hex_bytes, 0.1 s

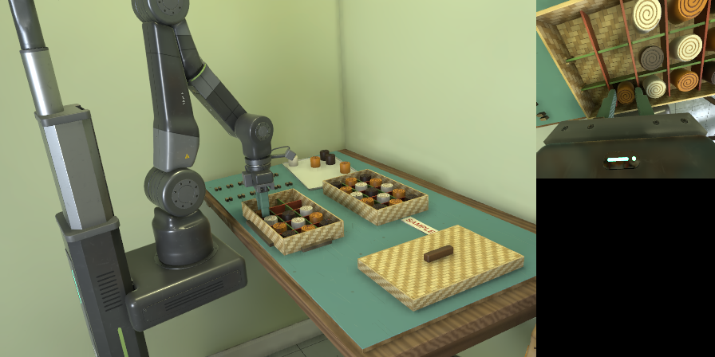R -63 502 1142, 0 100 0, 26 0 -97, 34. Base. Camera 554, -3 34 94, 100 10 0

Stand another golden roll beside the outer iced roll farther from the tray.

800800800800800800AA1800800800
